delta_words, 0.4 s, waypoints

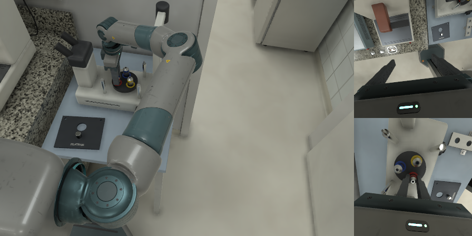R -184 911 791, 0 100 0, -6 0 -100, 24. L -642 522 562, 0 100 0, 99 0 -14, 128. Base. Camera 1032, 7 83 55, 100 -8 0

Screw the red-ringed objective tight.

R right 1 cw 60 close 24 L right 0 tipaway 0 B500500500
